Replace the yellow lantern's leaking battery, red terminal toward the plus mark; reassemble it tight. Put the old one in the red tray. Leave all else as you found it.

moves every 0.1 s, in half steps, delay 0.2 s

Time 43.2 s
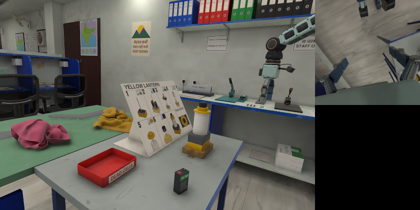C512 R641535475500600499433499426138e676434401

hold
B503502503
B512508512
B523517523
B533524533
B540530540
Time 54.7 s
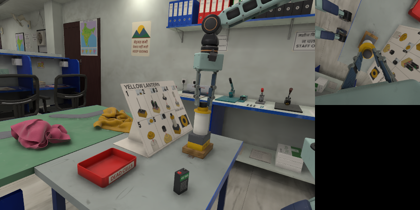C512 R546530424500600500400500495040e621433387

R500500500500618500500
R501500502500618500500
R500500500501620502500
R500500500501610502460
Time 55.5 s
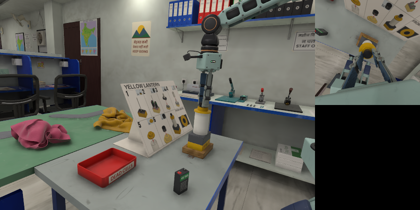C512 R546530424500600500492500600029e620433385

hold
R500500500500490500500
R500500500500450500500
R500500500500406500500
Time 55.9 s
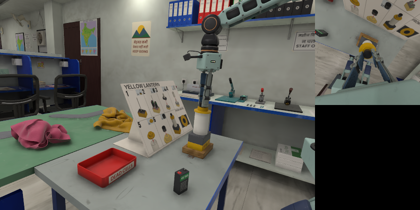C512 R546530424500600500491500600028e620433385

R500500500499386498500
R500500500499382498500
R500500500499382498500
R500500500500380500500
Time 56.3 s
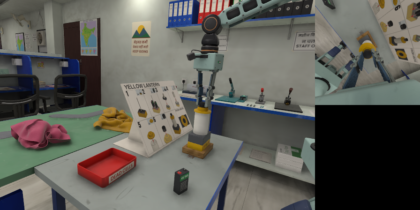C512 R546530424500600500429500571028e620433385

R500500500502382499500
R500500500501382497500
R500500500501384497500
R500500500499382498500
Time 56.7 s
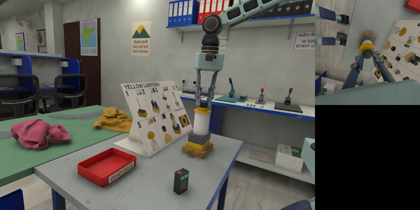C512 R546530424499600500401499489028e621433386

R500500500501380497500
R500500500501382497500
R500500500501384497500
R501500502501382497500
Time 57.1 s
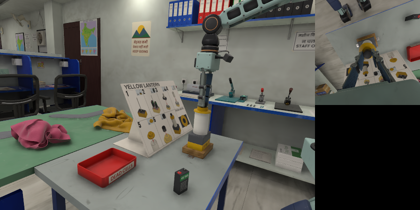C512 R546530424499600500448499415028e622433387

R500500500501382497500
R500500500502384499500e504500511
R500500500502380499500
R501500502502382499500
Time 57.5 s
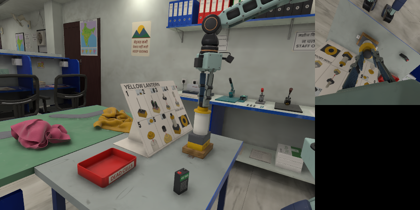C512 R546530424500600499533499406028e622433389

R500500500502384499500
R500500500502380499500
R500500500502382499500
R500502500502384499500
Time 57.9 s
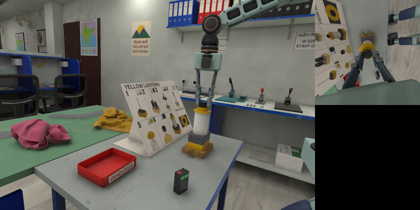C512 R546530424500600500595500468028e623433391

R500502500499382498500
R500502500499390498512
R502502499500432500500
R502500499500476500500
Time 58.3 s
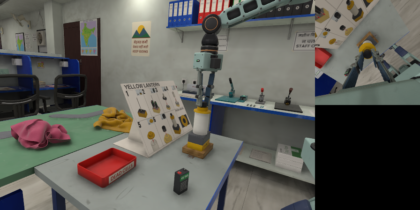C512 R546530424500600500585500553028e623433392

hold
hold
hold
R500500500500550500500
R500500500500600500500
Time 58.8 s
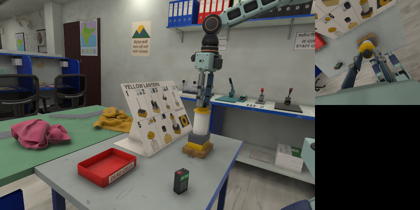C512 R546530424500600500572500569041e624433392

R500500500501618502500
R500500500501618502500
R500500500500616500500
R500500500500616500500
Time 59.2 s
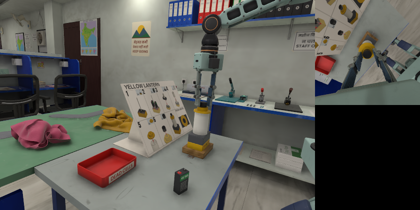C512 R546530424500600500599500516040e623433391

R500500500500616500500
R500500500501618502500
R500500500501618502500
R500500500499618503500
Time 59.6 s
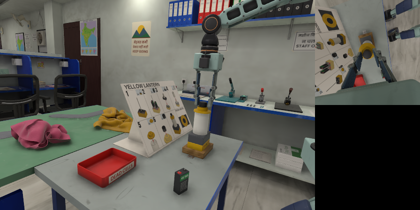C512 R546530424500600500575500433040e623433390

R500500500498618501500
R500500500500616500500
R500500500500616500500
R500500500501616502500
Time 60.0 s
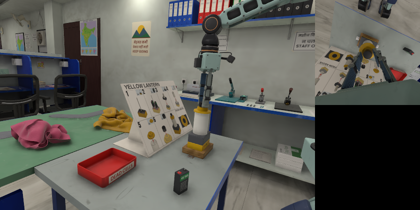C512 R546530424500600500493500400040e622433389

R500500500501620502500
R500500500499620503500
R500500500499618503500
R500500500500616500500
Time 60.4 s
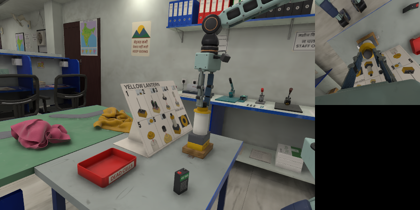C512 R546530424500600500418500442040e622433387

R500500500500618500500
R500500500500618500500
R500500500501618502500
R500500500501618502500
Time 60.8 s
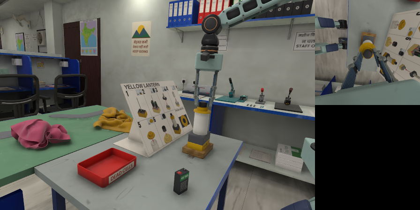C512 R546530424500600500404500528040e621433386

R500498500499618503500
R500500500498608501460
R500500500500566500500
hold
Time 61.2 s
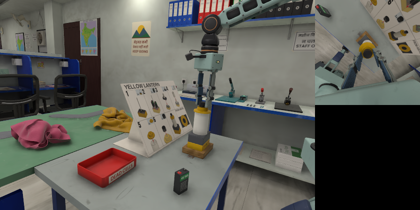C512 R546530424500600500463500593040e620433385

hold
R500500500500500500500
hold
R500500500500492500500
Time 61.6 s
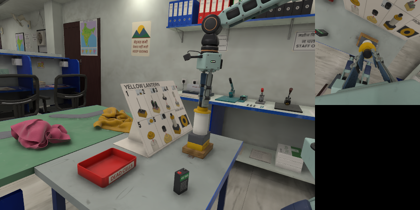C512 R546530424500600500492500600028e620433385

R500500500500450500500
R500500500500404500500
R500500500500384500500
R500500500502384499500
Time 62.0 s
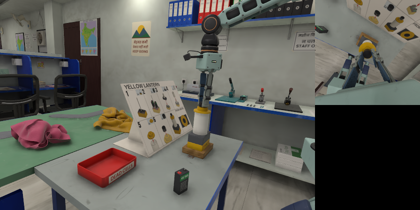C512 R546530424500600500476500597028e620433385

R500500500501384497500
R500500500501382497500
R502500499499380498500
R501500497499380498500
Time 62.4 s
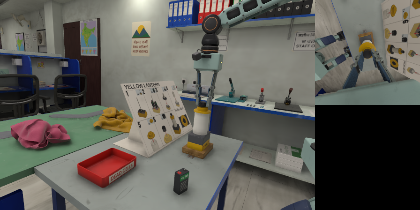C512 R546530424500600500410500544028e621433386

R501500497501382497500
R502500499501382497500
R500500500501382497500
R501500502501382497500
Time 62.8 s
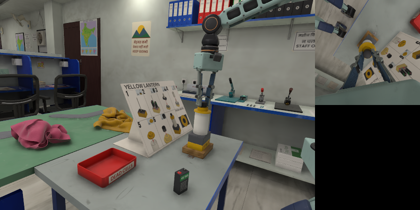C512 R546530424499600500410499456028e622433387

R500500500501384497500
R502500499501380497500
R500500500501382497500
R501500502502382499500
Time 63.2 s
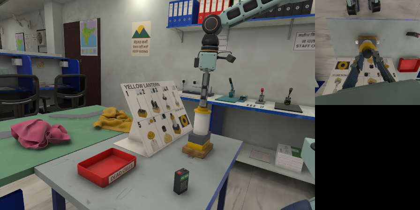C512 R546530424499600499478499402028e622433388

R501500502502382499500
R501500502502384499500
R501500502502382499500
R501500502502384499500
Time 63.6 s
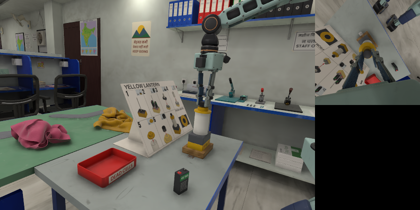C512 R546530424500600499563499422028e622433389

R501500502502382499500
R501500502502382499500
R501502502502382499500e507502512
R499502503502388499512
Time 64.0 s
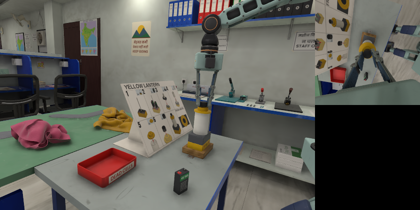C512 R546530424500600499600500501028e623433391

R499502503500430500500
hold
hold
R499498498502508499500
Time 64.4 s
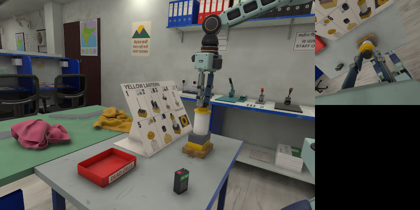C512 R546530425500600500573500568041e624433393

R500498500500550500500
R500500500501594502500
R500500500501614502500
R499500498500618500500
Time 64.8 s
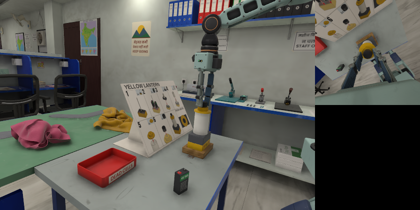C512 R546530424500600500583500556040e624433392

R500500500498618501500
R500500500501616502500
R500500500500616500500
R500500500500618500500
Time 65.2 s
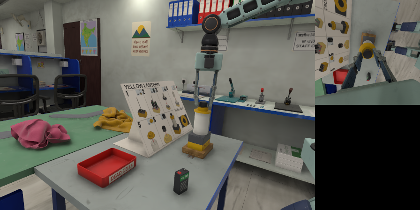C512 R546530424500600500596500471040e623433391

R500500500501616502500
R500500500501620502500
R500500500498618501500
R500500500498616501500
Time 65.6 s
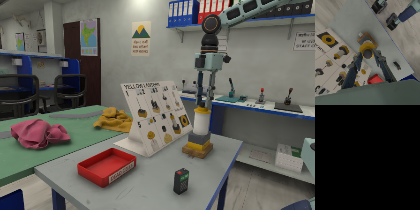C512 R546530424500600500538500408040e623433389

R500500500501618502500
R500500500501620502500
R500500500500620500500
R500500500500620500500
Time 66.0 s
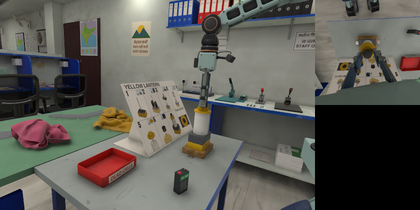C512 R546530424500600500452500412040e622433388

R500500500501618502500
R500500500499618503500
R502500499499616503500
R500500500500618500500
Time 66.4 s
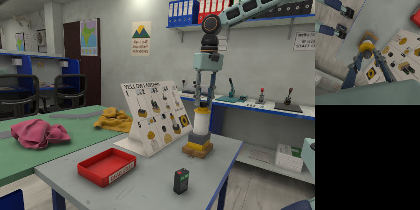C512 R546530424500600500401500484040e621433387

R499500498500616500500
R500500500500618500500
R500500500501618502500
R500500500501610502460
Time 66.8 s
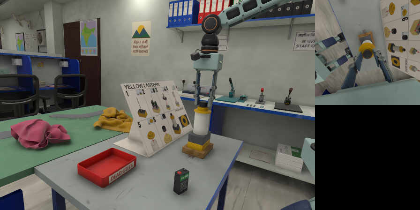C512 R546530424500600500426500567040e621433386

R500500500500568500500
R500500500500524500500
hold
hold
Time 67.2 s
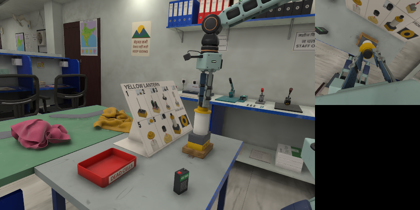C512 R546530424500600500491500600030e620433385

hold
hold
hold
R500500500500450500500
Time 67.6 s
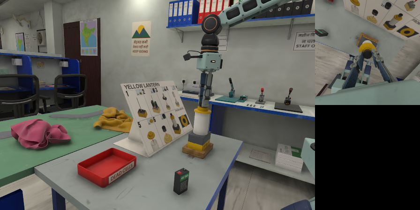C512 R546530424500600500492500600029e620433385

R500500500500400500500
R500500500500382500500
R500500500500382500500
R500500500501382497500
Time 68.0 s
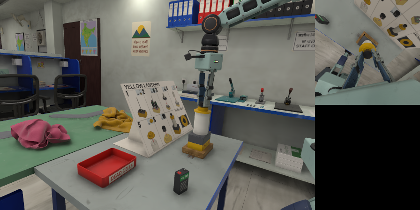C512 R546530424500600500457500590029e621433385

R500500500501382497500
R500500500500384500500
R500500500499384498500
R500500500501382497500
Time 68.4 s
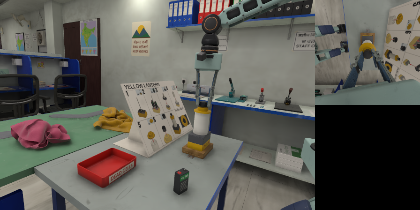C512 R546530424500600500402500521029e621433386

R500500500499384498500
R500500500501382497500
R500500500501382497500
R501502502501380497500
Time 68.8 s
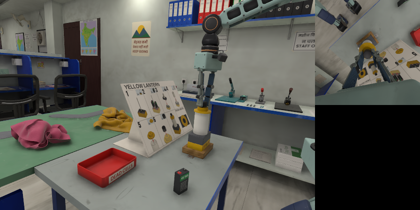C512 R546530424499600500422499437029e622433387

R501502502501382497500
R500502500502382499500
R500500500502382499500
R498502501502384499500
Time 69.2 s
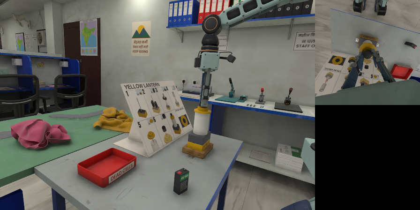C512 R546530424500600499500499400029e622433389

R500502500502382499500
R500502500502380499500
R500502500499382498500
R500502500499384498500
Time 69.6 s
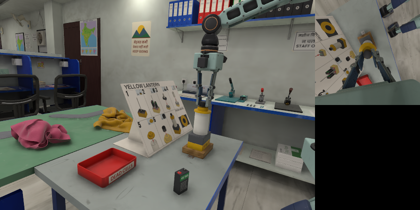C512 R546530424500600500579500438029e623433390

R500502500500380500500
R500502500500384500500
R500500500502392499500
R500490500500432500500
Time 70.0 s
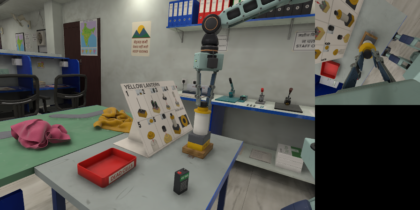C512 R546530424500600500594500534029e623433391

R500480500500476500500
R500480500
R500488500
R500494500
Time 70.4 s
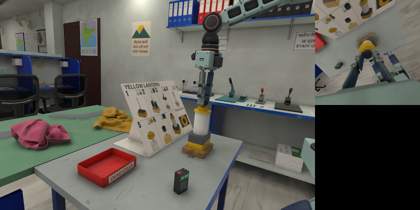C512 R546528424500600500572500569029e624433391

hold
hold
R505494507500506500500
R512488515500514500500
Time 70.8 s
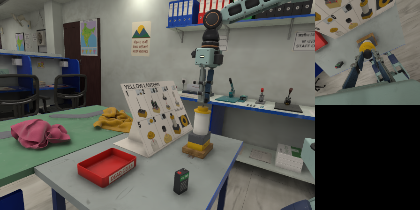C512 R546526424500600500572500569029e624433391

R530484534500522500500
R546486553500530500500
R550498558500534500500
R546510553499534498500
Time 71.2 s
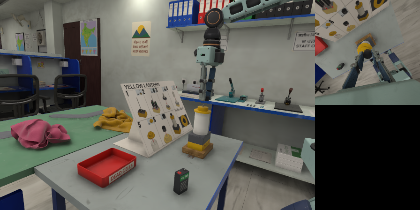C512 R549524428500600500579500562029e626432390

R538524545499536498500
R531534537500536500500
R527542531502536499500
R522546524502534499500
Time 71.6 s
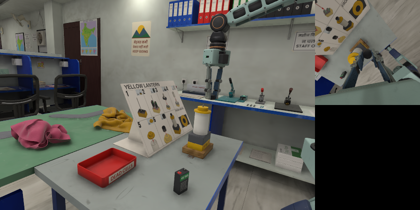C512 R559526440500600499592500539029e628432391

R519552521502534499500
R517556517500536500500
R513562512501536502500
R511568511501536502500e491508527
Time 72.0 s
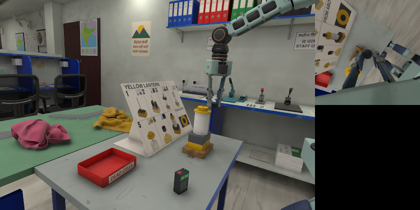C512 R564536446501600500599499512029e627433394

R510576509500536500500
R511580511500536500500
R509586507503534501500
R509590507503532501500
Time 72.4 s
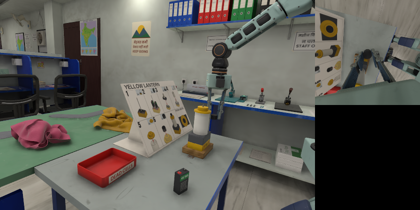C512 R567554449501600499598499481029e622436402

R508582505500528500500
R506570504500522500500
R503544501501512502500
R502526499
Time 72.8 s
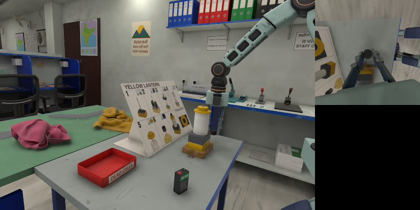C512 R569571450501600499592499460029e617440409

R501512502
R500508500500500500515
hold
hold
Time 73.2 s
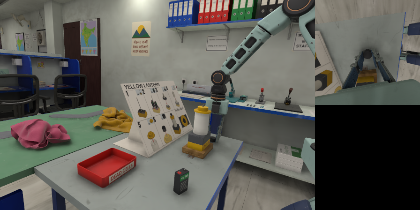C512 R570578450500600500590500455029e614442412

hold
hold
hold
R500482500
R500462500500500500507
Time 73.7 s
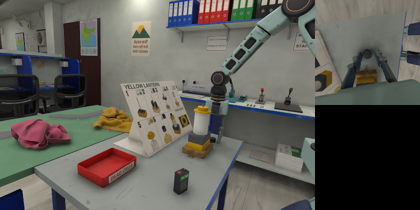C512 R570578450500600500589500455044e614442412

R494436496502502499500
R488418492500504500514
R481408484500506500500
R477404479500508500511
